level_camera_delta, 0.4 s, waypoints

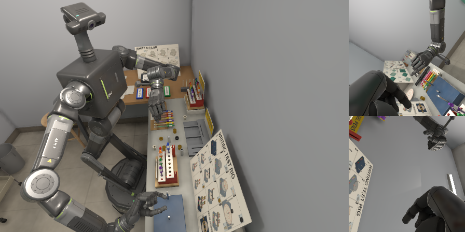R -71 694 285, 99 -16 -4, -3 -42 91, 9, tips 15 30 124, 16 64 125, 6 44 74, -10 41 66, -21 39 60. L -100 583 630, 21 90 -38, 17 35 92, 8, tips 15 -30 124, 15 -63 126, 6 -43 74, -10 -40 66, -22 -39 59. Base. Camera 928, -3 67 74, 100 4 0

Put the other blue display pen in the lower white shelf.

R500500501500500500501t500500500i499500500m500500500r500500500l500500500 L515494649493501524500t500500500i500500500m500500500r500500500l500500500 B500500500
